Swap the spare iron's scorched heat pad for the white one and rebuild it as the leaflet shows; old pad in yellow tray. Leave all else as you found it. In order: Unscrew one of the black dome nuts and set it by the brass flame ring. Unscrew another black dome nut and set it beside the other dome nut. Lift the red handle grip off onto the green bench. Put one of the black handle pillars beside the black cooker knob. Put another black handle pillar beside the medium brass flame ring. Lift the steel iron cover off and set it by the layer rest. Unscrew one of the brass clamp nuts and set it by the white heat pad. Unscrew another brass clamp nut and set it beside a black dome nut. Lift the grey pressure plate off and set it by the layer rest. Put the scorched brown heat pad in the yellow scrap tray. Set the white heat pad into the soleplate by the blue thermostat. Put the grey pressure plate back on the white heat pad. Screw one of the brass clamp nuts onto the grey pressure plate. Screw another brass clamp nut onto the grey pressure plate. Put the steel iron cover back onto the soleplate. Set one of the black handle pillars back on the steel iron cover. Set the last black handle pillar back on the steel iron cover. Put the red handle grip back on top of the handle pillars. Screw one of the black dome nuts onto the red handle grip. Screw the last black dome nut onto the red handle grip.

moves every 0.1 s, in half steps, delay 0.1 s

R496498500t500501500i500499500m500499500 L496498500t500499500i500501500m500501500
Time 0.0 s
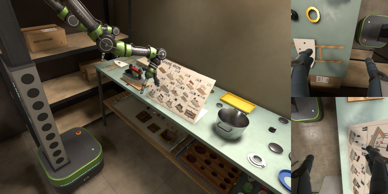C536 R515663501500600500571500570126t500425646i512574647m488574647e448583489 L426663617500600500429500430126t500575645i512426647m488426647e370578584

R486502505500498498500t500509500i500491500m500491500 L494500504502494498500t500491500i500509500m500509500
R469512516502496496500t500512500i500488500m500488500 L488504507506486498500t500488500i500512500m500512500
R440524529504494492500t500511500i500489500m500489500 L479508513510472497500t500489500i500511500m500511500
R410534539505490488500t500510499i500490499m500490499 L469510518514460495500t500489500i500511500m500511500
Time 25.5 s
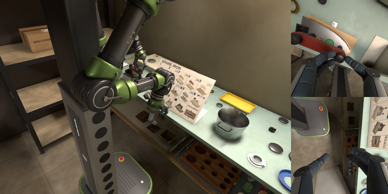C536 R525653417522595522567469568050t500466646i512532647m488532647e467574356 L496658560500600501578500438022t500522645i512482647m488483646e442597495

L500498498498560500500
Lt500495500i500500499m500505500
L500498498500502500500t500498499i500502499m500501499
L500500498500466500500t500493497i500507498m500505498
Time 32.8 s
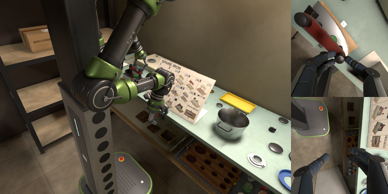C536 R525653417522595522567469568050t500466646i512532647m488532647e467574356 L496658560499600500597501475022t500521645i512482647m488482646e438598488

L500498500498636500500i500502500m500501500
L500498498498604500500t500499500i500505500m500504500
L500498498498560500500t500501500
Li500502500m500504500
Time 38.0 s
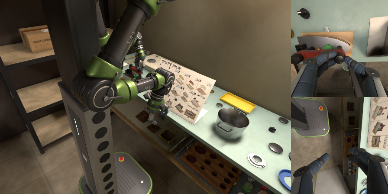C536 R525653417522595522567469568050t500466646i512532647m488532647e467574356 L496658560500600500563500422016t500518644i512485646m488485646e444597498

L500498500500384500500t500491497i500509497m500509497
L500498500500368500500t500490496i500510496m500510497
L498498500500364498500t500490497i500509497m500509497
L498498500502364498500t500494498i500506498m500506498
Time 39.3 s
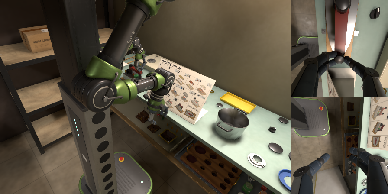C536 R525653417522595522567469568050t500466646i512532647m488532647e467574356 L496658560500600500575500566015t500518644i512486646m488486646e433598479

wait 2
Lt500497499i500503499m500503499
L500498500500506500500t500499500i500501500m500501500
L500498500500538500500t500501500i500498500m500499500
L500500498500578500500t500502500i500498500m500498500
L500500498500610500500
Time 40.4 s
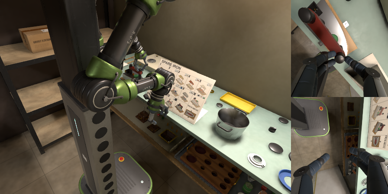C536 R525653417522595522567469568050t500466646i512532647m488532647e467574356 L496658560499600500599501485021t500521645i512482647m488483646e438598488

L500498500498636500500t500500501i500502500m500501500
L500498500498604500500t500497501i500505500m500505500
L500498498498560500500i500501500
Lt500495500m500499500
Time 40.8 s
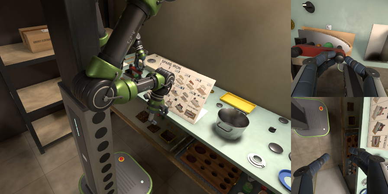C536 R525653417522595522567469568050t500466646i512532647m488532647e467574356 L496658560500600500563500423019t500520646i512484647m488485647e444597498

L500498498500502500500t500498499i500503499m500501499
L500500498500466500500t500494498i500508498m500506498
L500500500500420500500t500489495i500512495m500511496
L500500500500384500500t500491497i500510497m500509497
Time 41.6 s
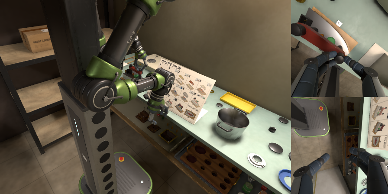C536 R525653417522595522567469568050t500466646i512532647m488532647e467574356 L496658560499600499600501495015t500518645i512485647m488486646e437598485

L498498500502370498500t500489496i500509497m500509497
L500498500502396498500t500495498i500505498m500504498
L500498500502438498500t500499500i500499500m500499500
L500498500502496500500t500501500i500498500m500498500
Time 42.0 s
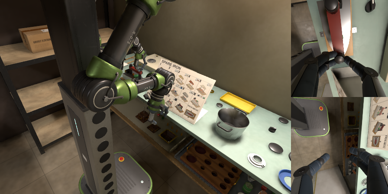C536 R525653417522595522567469568050t500466646i512532647m488532647e467574356 L496658560500600499579501562016t500519645i512485647m488486646e433598479

L500498500502552500500t500503500i500497500m500497500
L498500498500596500500t500503500i500497500
L500500498500620500500i500498500m500498500
L502500500500632500500
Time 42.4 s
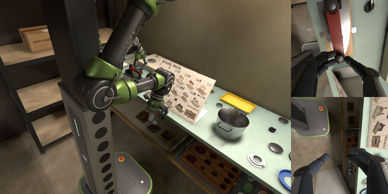C536 R525653417522595522567469568050t500466646i512532647m488532647e467574356 L496658560499600500590501543021t500521646i512483647m488483646e434598480

L502498500500638498500
L500498500498638498500t500499500i500498500m500498500
L500498500498638498500
L500498498498624500500t500495500i500506500m500504500
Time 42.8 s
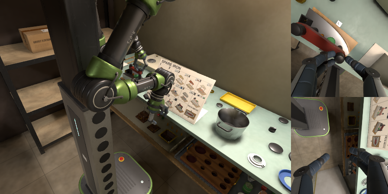C536 R525653417522595522567469568050t500466646i512532647m488532647e467574356 L496658560500600500589500455024t500522646i512481647m488482646e441598493

L500498498498582500500t500495500i500506500
Lt500495500
Lt500499500i500502499m500501500
L498498498500488500500t500494498i500506498m500504499
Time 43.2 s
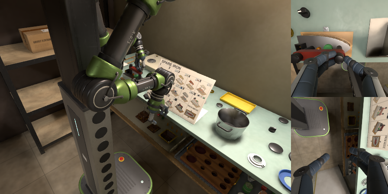C536 R525653417522595522567469568050t500466646i512532647m488532647e467574356 L496657560500600500560500420018t500519646i512484648m488484647e444596499

L498498498500444500500t500490495i500509496m500507497
L498500500500402500500t500490496
L500498500500374500500t500490496m500508497
L500498500500364500500t500488496i500509497
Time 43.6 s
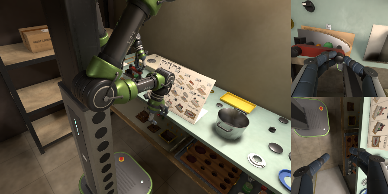C536 R525653417522595522567469568050t500466646i512532647m488532647e467574356 L496658560500600500584500446015t500518645i512485646m488485646e440598492

L498496500502362500500t500487495i500510497m500509497
L498498500502364500500
L498498500502368500500i500510496
L500496500502378498500t500490496i500507497m500506498
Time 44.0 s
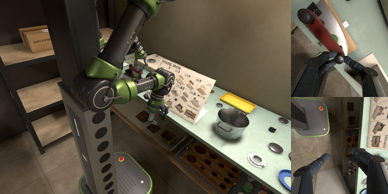C536 R525653417522595522567469568050t500466646i512532647m488532647e467574356 L496658560499600499597502525015t500518645i512486647m488486646e435598482

L500496500504416498500t500497499i500502499m500502499
L500496500504462498500t500501500i500499500m500499500
L498498500502524498500t500502500i500498500m500498500
L500498498500574500500t500503500i500497500m500497500
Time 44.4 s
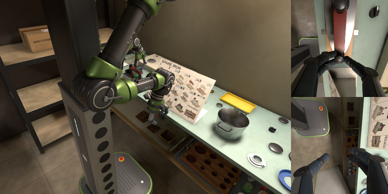C536 R525653417522595522567469568050t500466646i512532647m488532647e467574356 L496657560500600500577500564018t500519645i512484647m488484646e433598479

L500498498500610500500
L502498500500628500500
L500500500500636498500
L500498500500638498500
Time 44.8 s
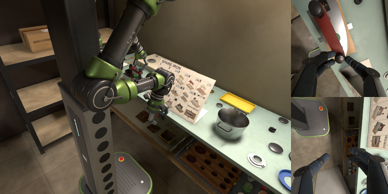C536 R525653417522595522567469568050t500466646i512532647m488532647e467574356 L496657560499600500600501506023t500522645i512482647m488482646e437598485

L500498500500638498500t500499500i500498500m500499500
L500498500498636500500i500502500m500501500
L500498500498604500500t500496500i500505500m500504500
L500498498498560500500t500496500
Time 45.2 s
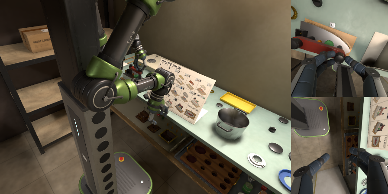C536 R525653417522595522567469568050t500466646i512532647m488532647e467574356 L496657560500600501572501431022t500521645i512482647m488482646e443597497

Lt500496500i500506499m500504500
L498498498500502500500t500499500i500502499m500501500
L498500498500466500500t500495498i500506498m500504499
L500500500500420500500t500489496i500509497m500508497
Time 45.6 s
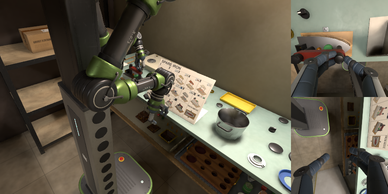C536 R525653417522595522567469568050t500466646i512532647m488532647e467574356 L496657560500600500560500420018t500519646i512484647m488484647e444597498

L500500500500384500500t500486495i500511496m500510496
L500498500500368500500t500487495
L498498500500364500500t500487495i500511496m500510496
L498498500500364500500
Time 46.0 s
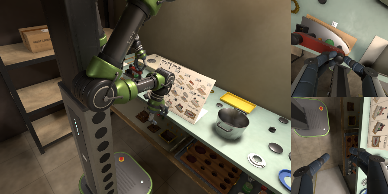C536 R525653417522595522567469568050t500466646i512532647m488532647e467574356 L496658560499600500597501474015t500518645i512486647m488485646e438598488

L498498500502366498500
L498498500502370498500
L500498500504396498500
L500496500504438498500
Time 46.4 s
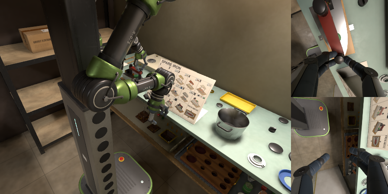C536 R525653417522595522567469568050t500466646i512532647m488532647e467574356 L496658560500600499586501551015t500518645i512486647m488486646e433598479

hold
hold
L500498500
hold
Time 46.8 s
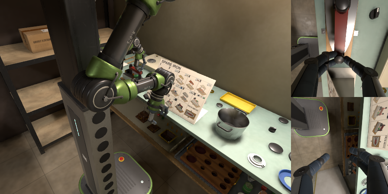C536 R525653417522595522566469568050t500466646i512532647m488532647e467574356 L496657560501600500575500566015t500517645i512486647m488486646e432598478

L500498500500500500500
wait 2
Lt500493497i500505498m500505498
L500498500500506500500t500501500i500501500m500501500
L500498498500538502500t500502500i500499500m500499500
L498498498500578502500t500503500i500498500m500497500
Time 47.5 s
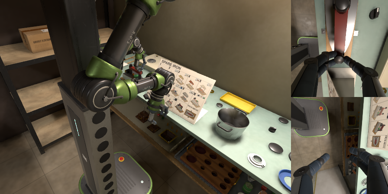C536 R525653417522595522567469568050t500466646i512532647m488532647e467574356 L496657560500600500577500564017t500519645i512485647m488485646e433598479

L500500498500610500500t500502500i500497500
L500500500498628498500
L500500500498636498500
L500498500500638498500
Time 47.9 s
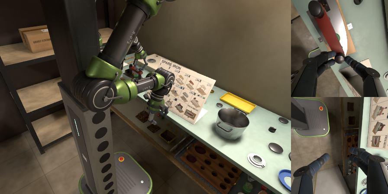C536 R525653417522595522567469568050t500466646i512532647m488532647e467574356 L496658560499600500600501505022t500522645i512482647m488482646e437598486

L500498500500638498500t500499500i500498500m500498500
L500498498500636500500i500503499m500501500
L500498498498604500500t500496500i500506499m500504500
L500498498498560500500t500496500
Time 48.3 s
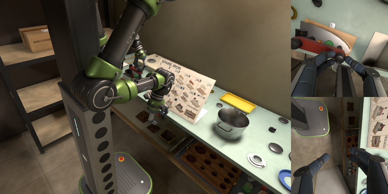C536 R525653417522595522567469568050t500466646i512532647m488532647e467574356 L496657560500600501578501438023t500521645i512481647m488481646e442597494

Lt500496500i500500499m500504500
L498498498500502500500t500499500i500501500m500501500
L500498498500466502500t500494498i500505499m500504499
L500500500500420502500t500489496i500510497m500508497
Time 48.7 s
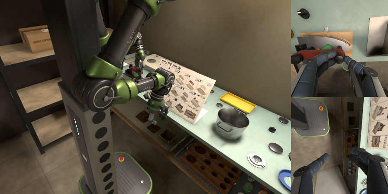C536 R525653417522595522567469568050t500466646i512532647m488532647e467574356 L496657560500600500559500420018t500519646i512483646m488484647e444596498

L500500500500384500500t500491496i500508497m500507497
L498498500500368498500t500491496i500508497m500507497
L498498500500364498500t500490496i500508497m500507497
L498498500500364500500t500488496i500509497m500508497
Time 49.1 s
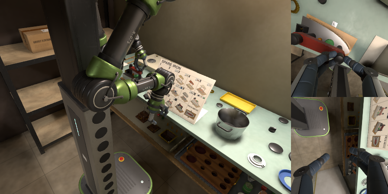C536 R525653417522595522567469568050t500466646i512532647m488532647e467574356 L496658560499600499597500475015t500518645i512485646m488485646e438598487

L500498500502366500500t500487495m500508497
L498498500502370500500
L500496500504396498500t500494498i500505499m500504499
L500496500504438498500t500501500i500501500m500501500
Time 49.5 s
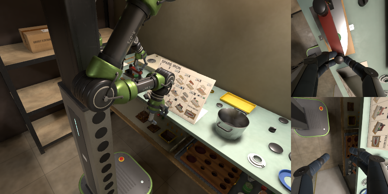C536 R525653417522595522567469568050t500466646i512532647m488532647e467574356 L496658560499600498586501552015t500518645i512486646m488486646e433598480

L500498500502496498500t500502500i500499500m500499500
L498500498500552500500t500503500i500498499m500498499
L500500500500596502500m500498500
L500500500500620500500m500498500
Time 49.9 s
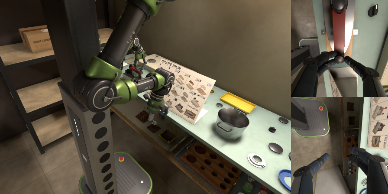C536 R525653417522595522566469568050t500466646i512532647m488532647e467574356 L496657560500600499586500551020t500521645i512484646m488484646e434598480

L502500500500632498500i500499500
L500498500500638498500
L500498500500640498500
L500498500500638498500i500498500m500499500
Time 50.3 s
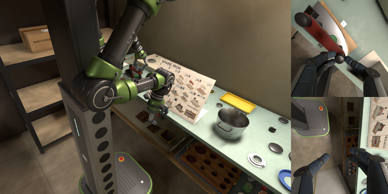C536 R525653417522595522567469568050t500466646i512532647m488532647e467574356 L496657560499600500597501474021t500521645i512483646m488483646e439598490

L500498498498624500500t500497501i500503501m500504501
L500498498498582500500
Lt500502500
Lt500499499i500502499m500501499
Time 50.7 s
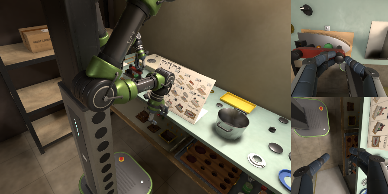C536 R525653417522595522567469568050t500466646i512532647m488532647e467574356 L496657560500600500561500421019t500520646i512483647m488484647e444596498

L500500498500486500500t500493498i500505498m500504498
L500500498500444500500t500487496i500509496m500508496
L500500498500402500500t500486495i500511496m500510496
L500498500500374500500m500511496
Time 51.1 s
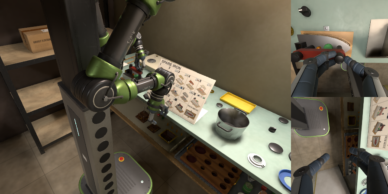C536 R525653417522595522567469568050t500466646i512532647m488532647e467574356 L496657560500600500573500432017t500519645i512484646m488485646e442597495

L500498500500364500500
L498498500500362500500i500508497m500512496
L498498498502364500500i500506498
L498498496502368500500i500503499m500515495
